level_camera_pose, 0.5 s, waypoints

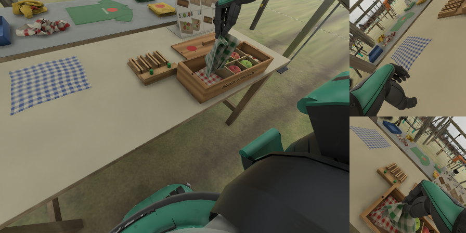R 166 205 490, 0 100 1, -73 -1 69, 0, tips 13 37 125, 21 49 125, 3 49 125, -12 47 122, -27 48 109. L -504 326 166, 1 100 -1, 23 -1 -97, 56, tips 15 -11 125, 21 -83 126, 4 -82 126, -12 -83 122, -28 -85 109. Base. Head -31 49. Camera 454, 6 82 57, 100 -7 0
R542551373500600501427499569000t500500500i500500500m500500500r500500500l500500500 L374581292501600499523499403056t500500500i500500500m500500500r500500500l500500500 B500500500 E500500

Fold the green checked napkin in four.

R523549367505600500409504542000t503522492i499491496m502496498 L374581291501600499523499403056r500499500l501500500
